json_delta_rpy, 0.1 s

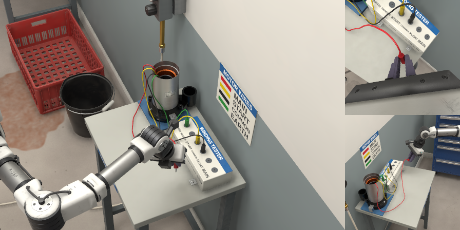R 799 -76 135, 35 27 -90, 88 -43 21, 14. Camera 549 -1136 1547, 15 66 -74, 98 -19 2

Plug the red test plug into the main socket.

{"arm": {"position": {"x": 11.1, "y": -0.6, "z": 1.7}, "rotation": {"roll": 3.6, "pitch": -1.2, "yaw": -1.9}, "grip": 0.00}}
